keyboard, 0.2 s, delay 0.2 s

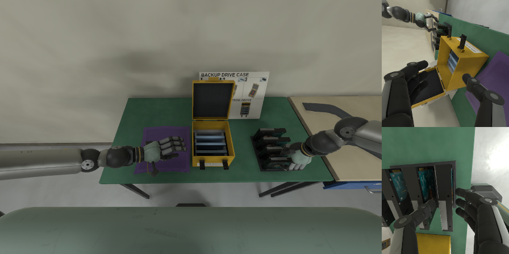R 460 645 255, 2 99 12, 2 12 -99, 41, tips 0 -30 145, 23 28 147, 0 29 147, -23 28 146. L -54 546 258, 88 38 29, -36 92 -12, 69, tips 0 44 145, 23 -43 146, 0 -43 147, -23 -43 146. Base. Head 0 55. Camera 1554, 0 82 57, 100 0 0

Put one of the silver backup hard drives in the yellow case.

R> x3 thumb 0 2 0 index 0 -3 -1 middle 0 -3 -1
